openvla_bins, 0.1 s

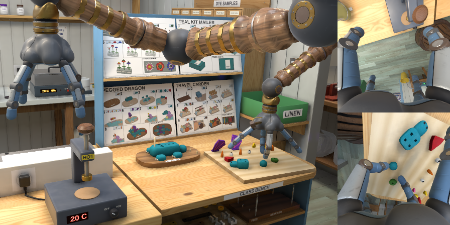R 410 171 1555, -4 97 26, 6 -25 96, 44, tips 0 -32 179, 146 0 157, 0 32 179, -146 0 157. L -307 -21 936, -4 97 26, 54 -20 82, 195, tips 0 110 179, 110 0 179, 0 -110 179, -110 0 179. Base. Camera 1490, 4 -97 -26

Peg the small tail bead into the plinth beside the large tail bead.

128 128 128 128 128 128 57 128 128 128 128 128 128 128 128 128 128 128 128 128 128 128 128 128 128 255 128 128 128 128 128 128 128 128 128 128 128 128 128 128 128
